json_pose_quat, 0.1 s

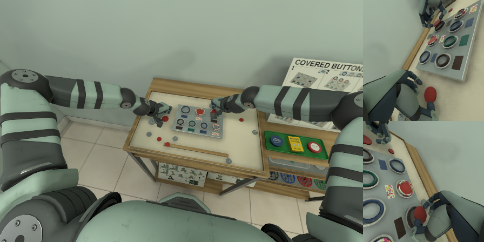R 569 -77 46, 0 0 -100, 91 41 0, 18, tips 14 17 91, 14 59 92, 5 37 56, -8 35 50. L 510 164 23, -1 -2 -100, -90 44 0, 29, tips 13 -10 91, 13 -68 92, 6 -37 62, -8 -34 56. Base. Head 10 57. Camera 124 13 623, 53 9 -84, 17 -98 0
{"right": {"position": [0.569, -0.077, 0.046], "rotation": [0.002, 0.544, 0.839, 0.000], "gripper": 0.018, "thumb": [0.014, 0.017, 0.091], "index": [0.014, 0.059, 0.092], "middle": [0.005, 0.037, 0.056], "ring": [-0.008, 0.035, 0.050]}, "left": {"position": [0.510, 0.164, 0.023], "rotation": [0.007, 0.531, -0.848, 0.006], "gripper": 0.029, "thumb": [0.013, -0.010, 0.091], "index": [0.013, -0.068, 0.092], "middle": [0.006, -0.037, 0.062], "ring": [-0.008, -0.034, 0.056]}, "base": [0.000, 0.000, 0.000], "head": [0.174, 0.995]}

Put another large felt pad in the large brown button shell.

{"right": {"position": [0.570, -0.079, 0.043], "rotation": [0.001, 0.544, 0.839, 0.000], "gripper": 0.003, "thumb": [0.014, 0.020, 0.090], "index": [0.015, 0.054, 0.090], "middle": [0.005, 0.037, 0.057], "ring": [-0.008, 0.034, 0.050]}, "left": {"position": [0.511, 0.164, 0.019], "rotation": [0.007, 0.530, -0.848, 0.005], "gripper": 0.030, "thumb": [0.012, -0.010, 0.091]}}
